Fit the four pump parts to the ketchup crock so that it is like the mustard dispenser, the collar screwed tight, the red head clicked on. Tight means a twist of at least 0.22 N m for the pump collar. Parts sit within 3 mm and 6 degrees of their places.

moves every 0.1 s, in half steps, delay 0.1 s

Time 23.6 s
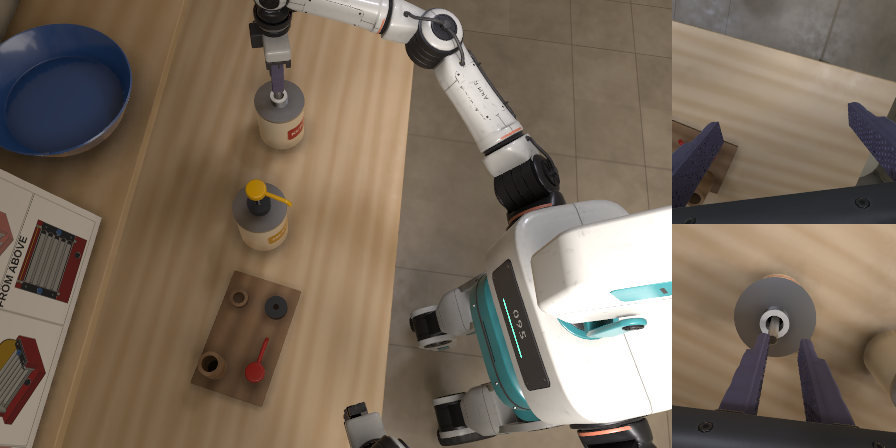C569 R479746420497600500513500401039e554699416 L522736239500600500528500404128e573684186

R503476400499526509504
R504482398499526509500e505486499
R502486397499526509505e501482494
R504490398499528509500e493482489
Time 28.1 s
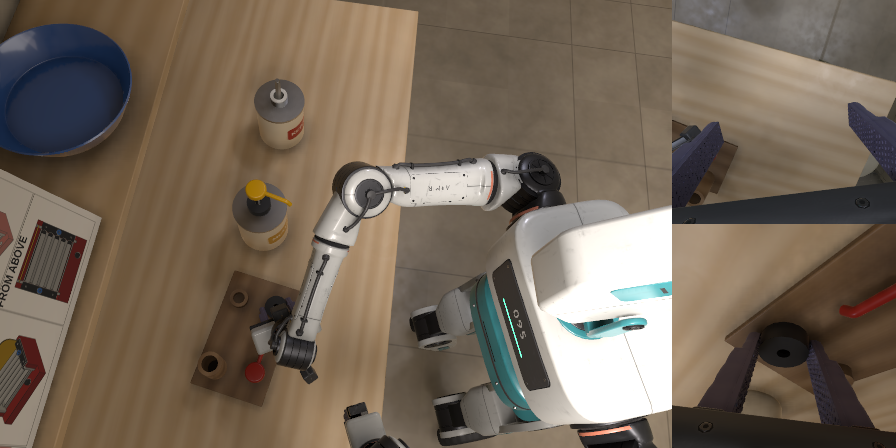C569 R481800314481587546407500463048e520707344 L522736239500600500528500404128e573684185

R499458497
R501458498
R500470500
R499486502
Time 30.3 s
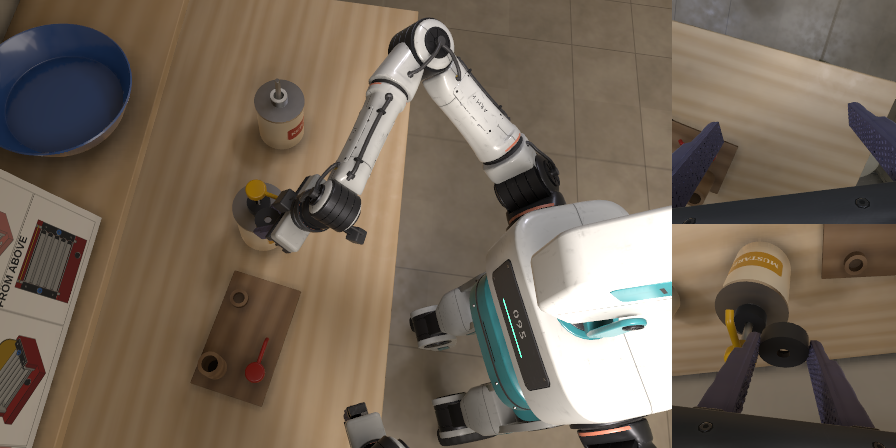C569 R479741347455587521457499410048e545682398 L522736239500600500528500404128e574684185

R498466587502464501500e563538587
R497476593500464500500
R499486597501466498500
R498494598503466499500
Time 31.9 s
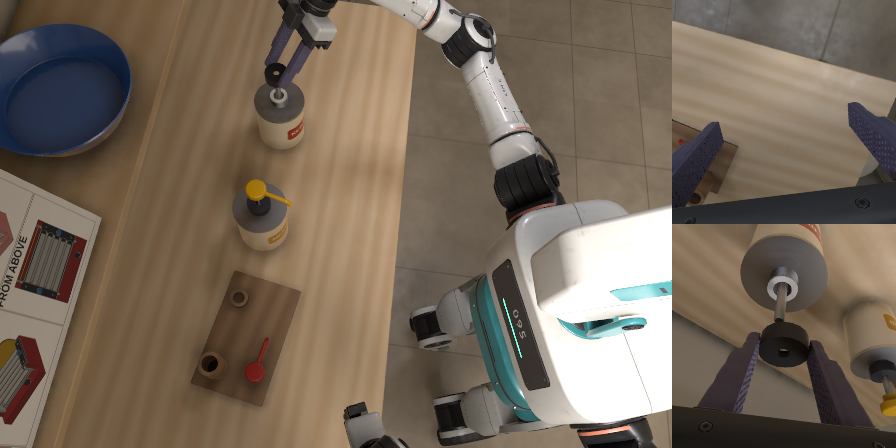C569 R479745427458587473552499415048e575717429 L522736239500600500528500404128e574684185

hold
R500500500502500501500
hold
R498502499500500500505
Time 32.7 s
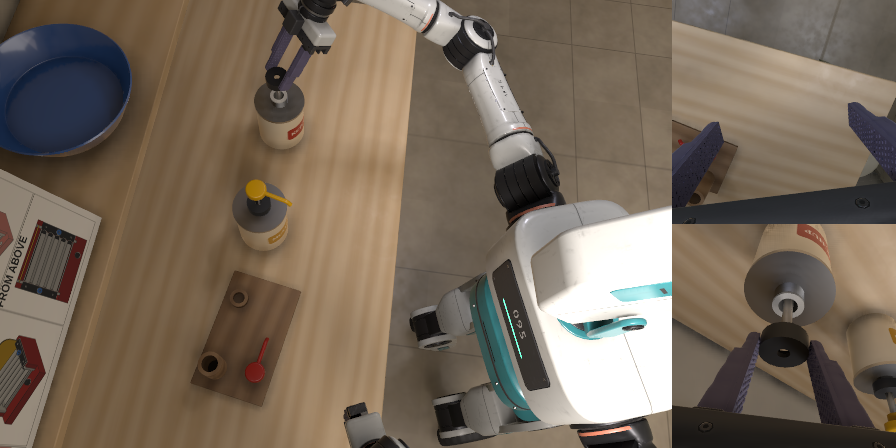C569 R479752427458587474552500415049e576719429 L522736239500600500528500404128e573684186

R500534500
R500542500
R500540500
R500532500
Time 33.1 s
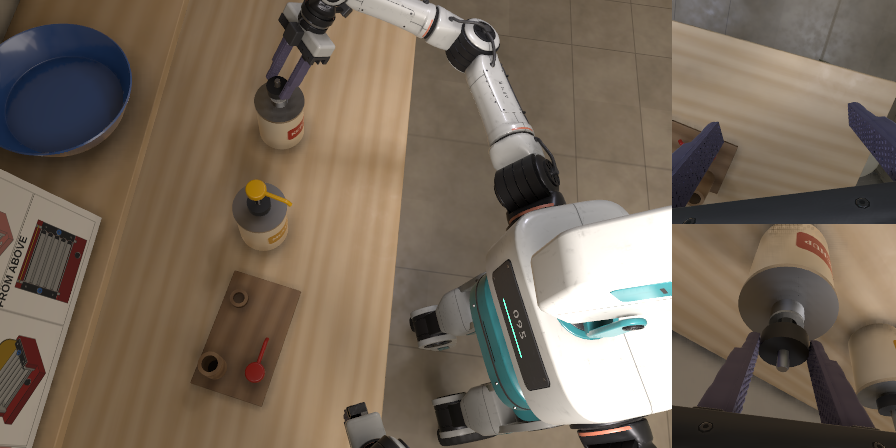C569 R479760427458587474552500415049e578722430 L522736239500600500528500404128e573684186

R500526500
R500522500
R500512500
hold
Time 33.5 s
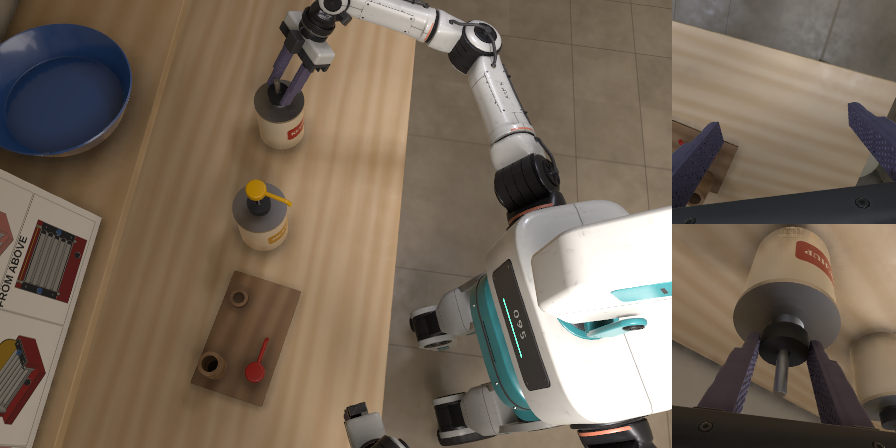C569 R479764427457587474552500415048e579723430 L522736238499600500528500404128e573684186

hold
R500504500500500500490
R498502499500500500515
hold
hold
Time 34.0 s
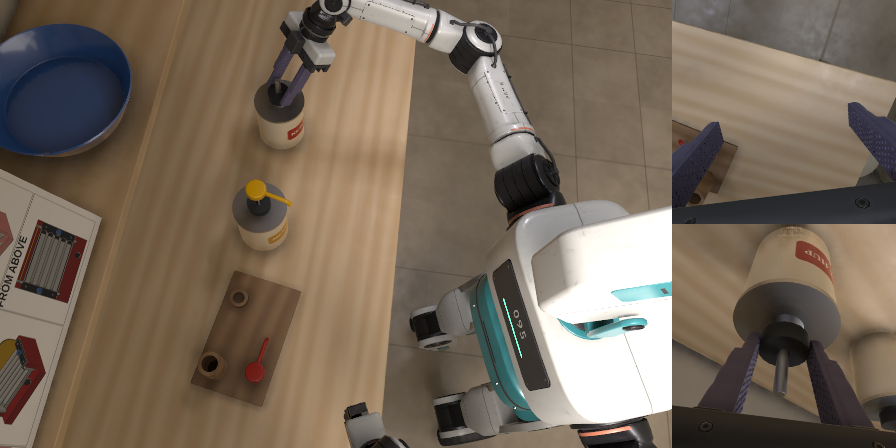C569 R479764427457587474552500415048e580723430 L522736239500600500528500404128e573684186

hold
hold
hold
R500498500501500498500
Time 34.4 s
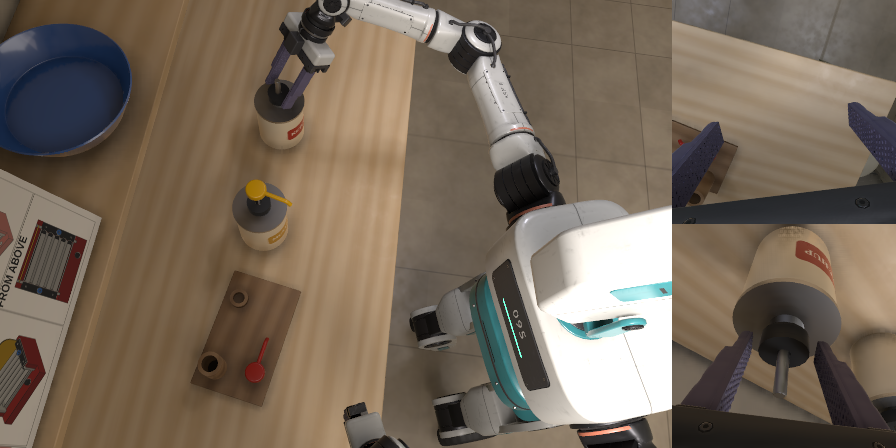C569 R479765427457587474552500415063e579723430 L522736238500600500528500404128e573684185

R500500500504500493500
R500502500508500486500
R502504501513500478500
R501504503518500473500
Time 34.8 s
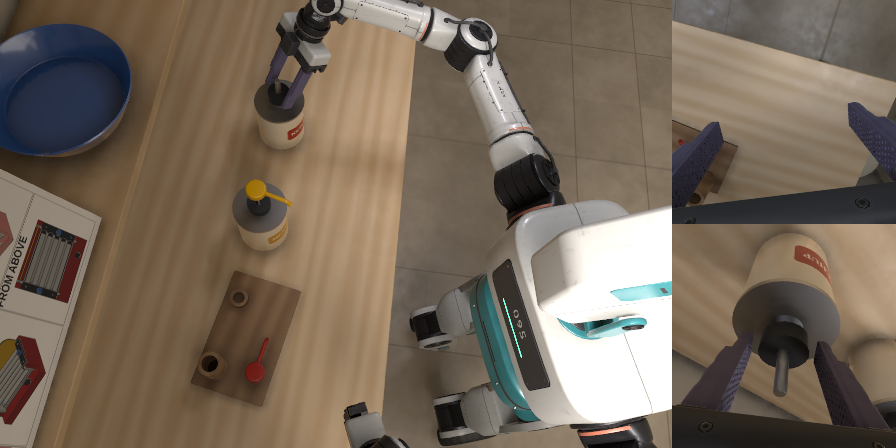C569 R479765427467592479552500415063e574718428 L522736239500600500528500404128e573684186

R500502500519500472500
R500504500519500472500
R500504500519500472500e443456467
R502502501516500472500
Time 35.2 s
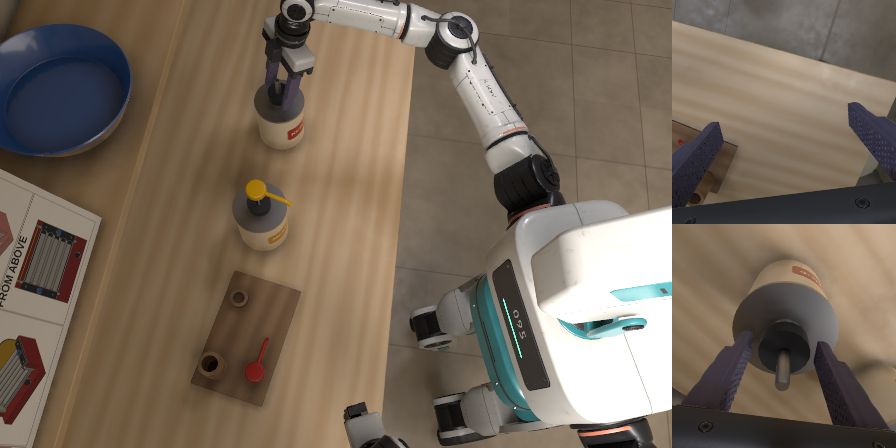C569 R479766427488599493553500415063e561709422 L522736239500600500528500404128e573684186

R500498500513500478500
R500502500511492485500
R502500501507454492500
R502500501503414499500
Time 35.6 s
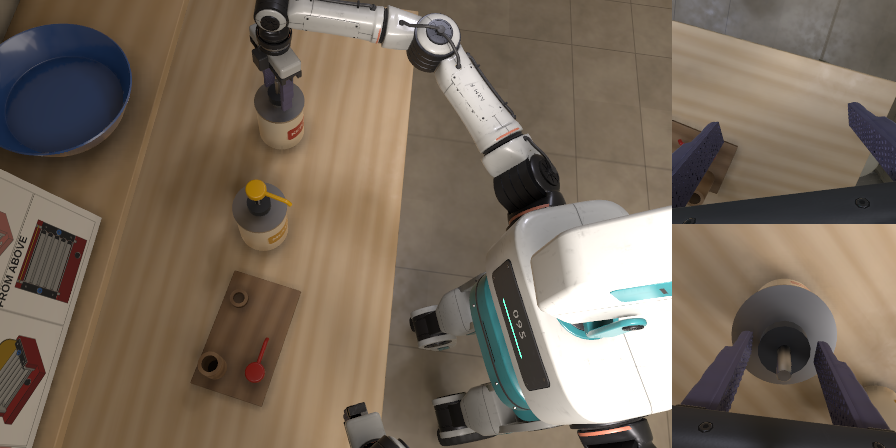C569 R479766427500600500565500424063e553705417 L522736239500600500528500404128e573684186

R500500500500396500500e498498499
R500500500500392500500
R498498499500392500500
R500502500500400500500
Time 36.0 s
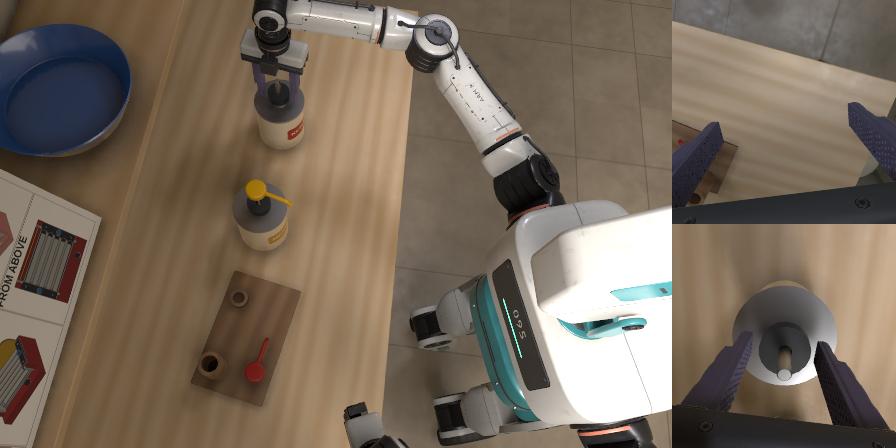C569 R479766427500600500600500494063e553706417 L522736238500600500528500404128e573684186

R499502502500438500500
R499500502500478500500
hold
R500500500500500500460
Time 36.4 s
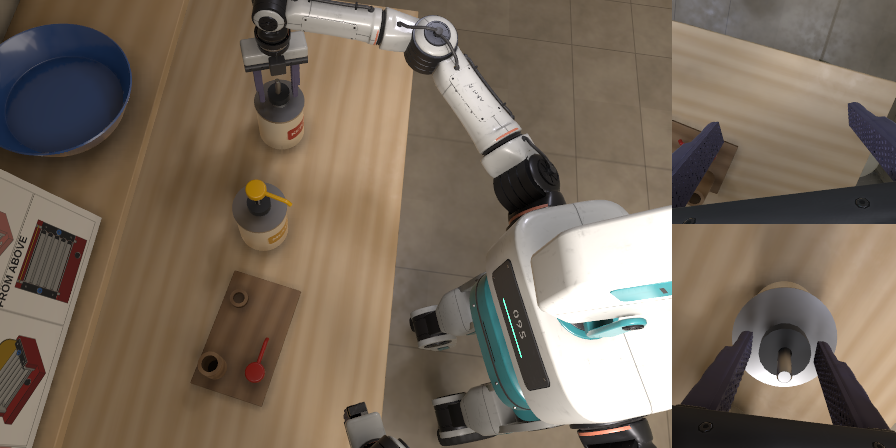C569 R479766427500600500597500522063e553706417 L522736239500600500528500404128e573684186

R500500500500500500460
R500500500500502500460
R500500500500502500460
R498500499499500502490
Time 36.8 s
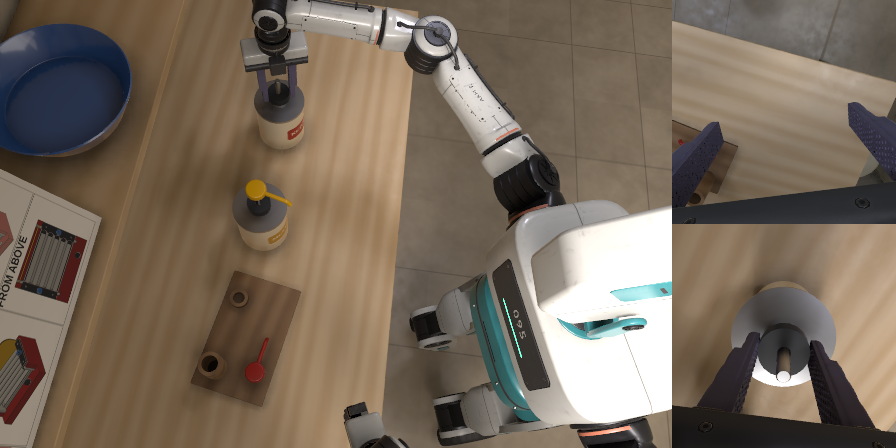C569 R479766428500600500598500522049e553706417 L522736239500600500528500404128e573684186

R498500499500500500490
R498500499500508500490
R498500499499544502500e506494501
R498500499502584501500
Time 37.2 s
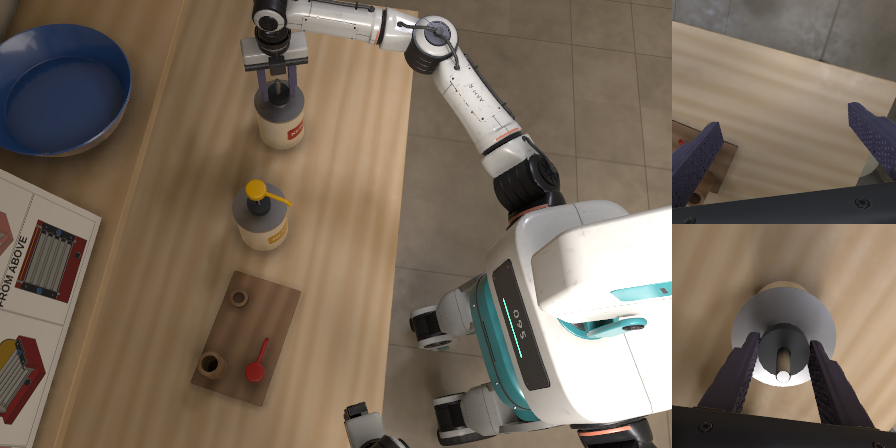C569 R479766428500600500600500508049e553706417 L522736239500600500528500404128e573684186

R498500499502602501500
R498500499499604502500
R498500499499604502500e500494500
R498500499500606500500
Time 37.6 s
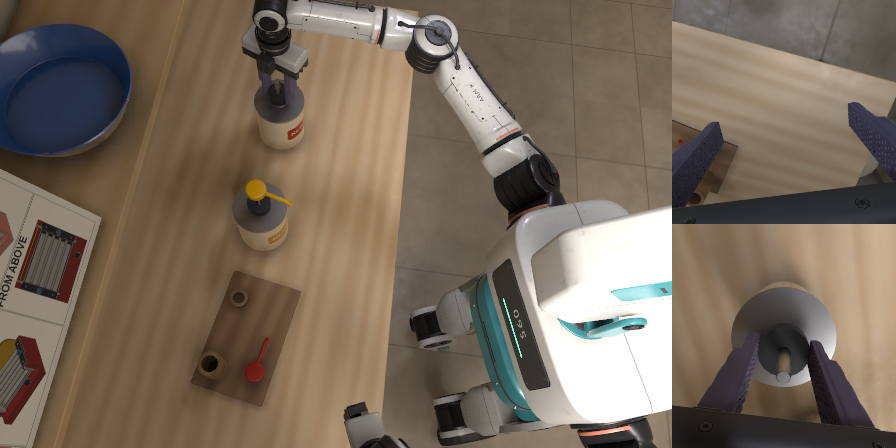C569 R479766428500600500576500435049e553705417 L522736239500600500528500404128e573684186

R498500499500606500500
R498500499502604501500
R498500499502604501500
R497500501500606500500
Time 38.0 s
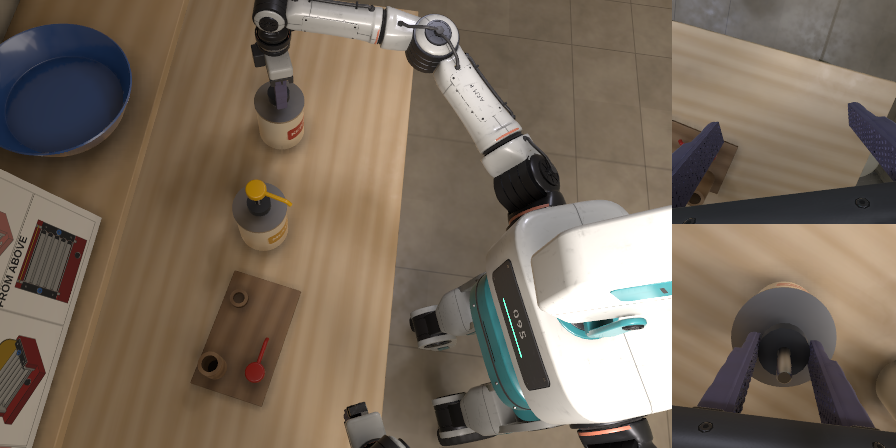C569 R479766427500600500506500400049e553705417 L522736239500600500528500404128e573684186

R497500501500606500500
R498500499502606501500
R500502500502606501500
R499502502500604500500e503494499
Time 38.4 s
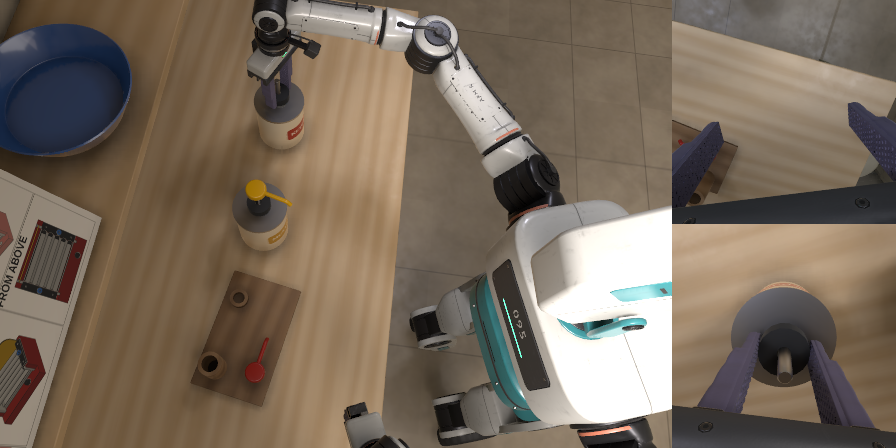C569 R479766427500600500432500427049e553706417 L522736239500600500528500404128e573684186

R497500501500604500500
R497500501501606498500
R500500500500606500500
R500502500502606501500
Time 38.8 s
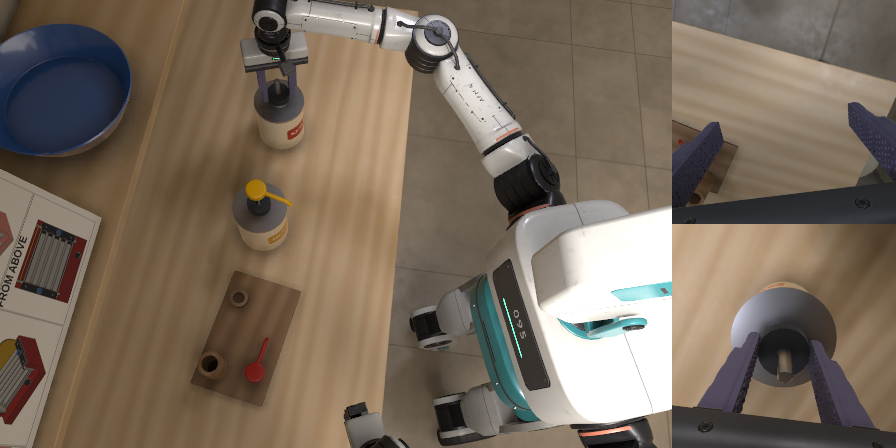C569 R479766427500600500400500498049e553706417 L522736239500600500528500404128e573684185

R500500500500606500500e498494499
R497500501501604498500
R500500500501604498500
R500502500500606500500
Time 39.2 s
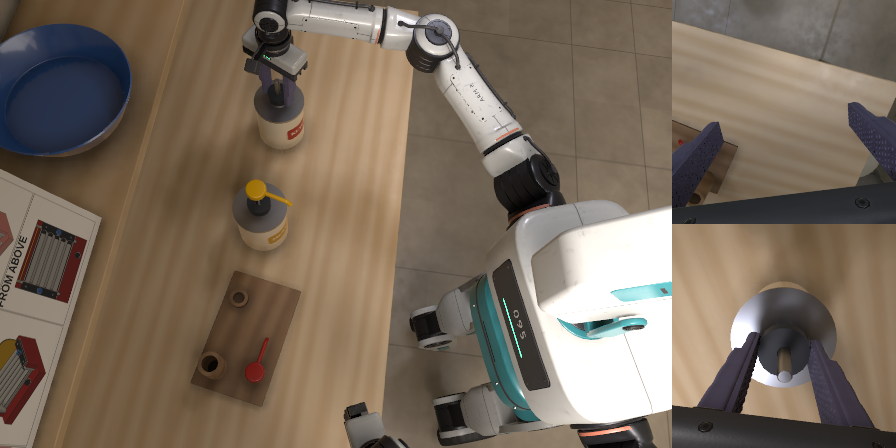C569 R479766427500600500429500570049e553705417 L522736238500600500528500404128e573684185

R500502500500606500500
R500500500498598499500
R500500500498560499500
R500500500500520500500
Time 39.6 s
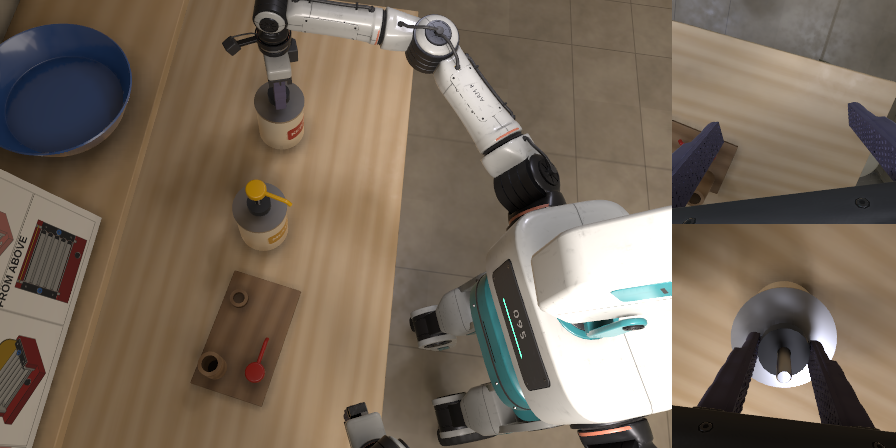C569 R479766427500600500487500599049e553706417 L522736238500600500528500404128e573684185

hold
hold
R500500500498500499514
hold
hold
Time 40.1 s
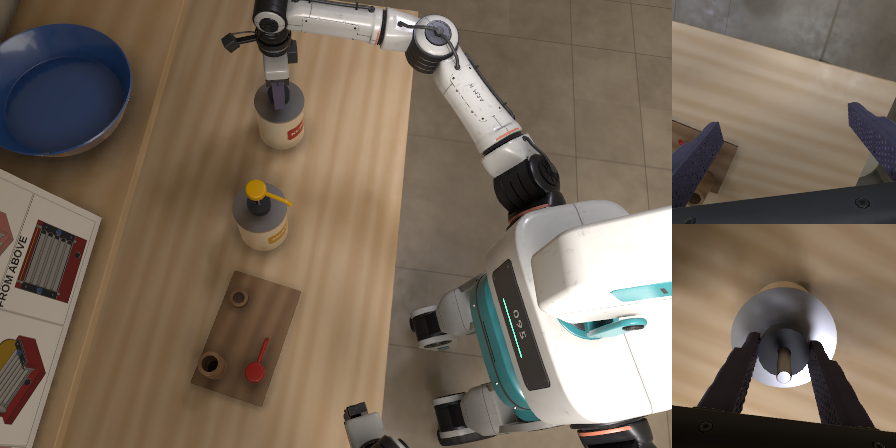C569 R479766427500600500488500599050e553706417 L522736238500600500528500404128e573684185

hold
R500500500500494500500
R500500500500456500500
R500502500500414500500
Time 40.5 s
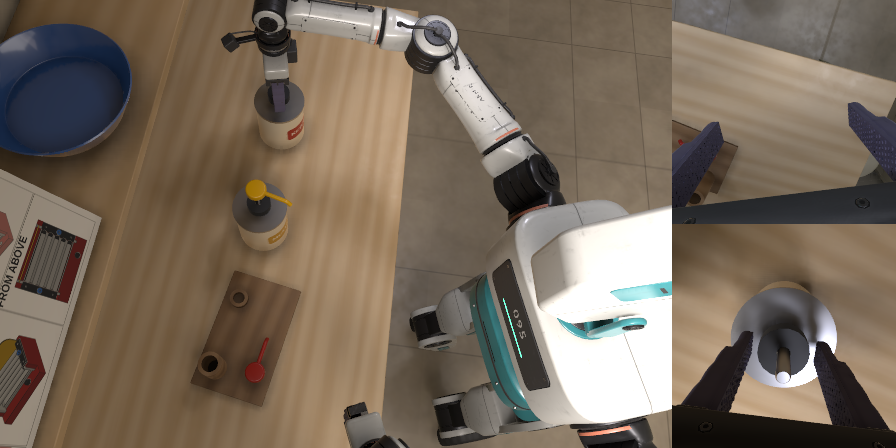C569 R479766427500600500482500598063e553706417 L522736239500600500528500404128e573684185

R500502500500396500500
R500500500500394500500e500498500
R500500500500394500500
R500498500500394500500
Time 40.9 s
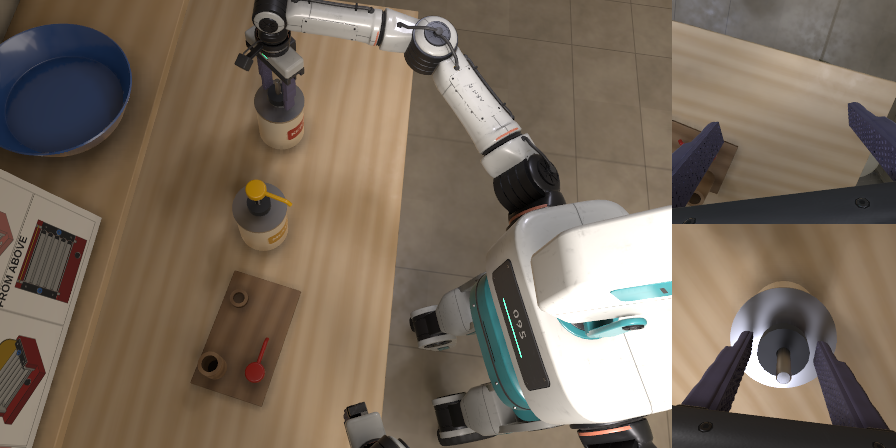C569 R479767428500600500418500557063e553706417 L522736239500600500528500404128e573684186

R500500500500394500500
R500500500498394499500e501498498
R500502500500394500500
R500500500500394500500
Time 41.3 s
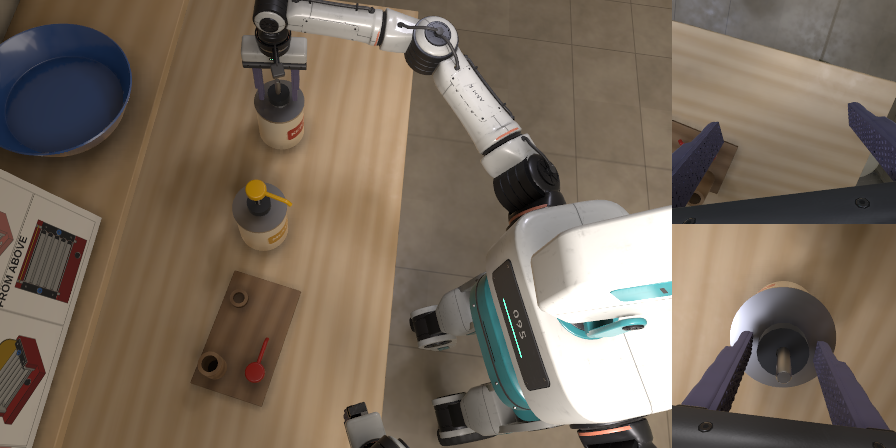C569 R479766428500600500402500480063e553707417 L522736239500600500528500404128e573684186

R500500500500394500500
R500500500500394500500e498496499
R500500500500392500500
R500498500500392500500
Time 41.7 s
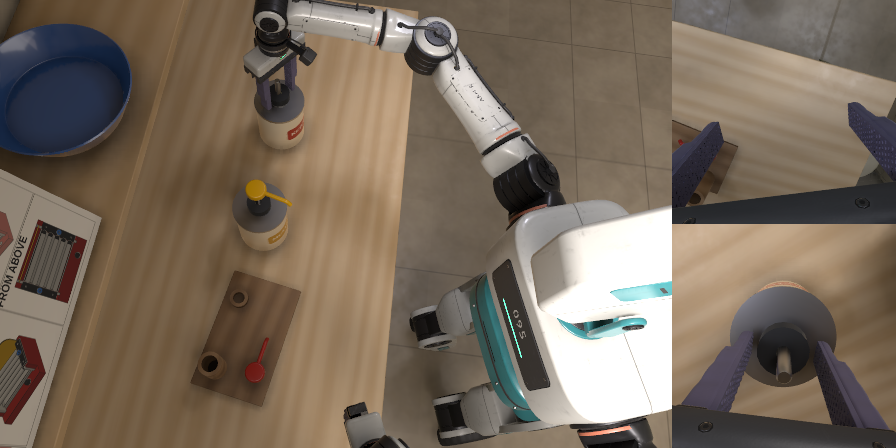C569 R479767427500600500447500415063e553707417 L522736239500600500528500404128e573684186

R500500500500394500500
R499502502500394500500e501496498
R502500501502394501500
R500498500502394501500
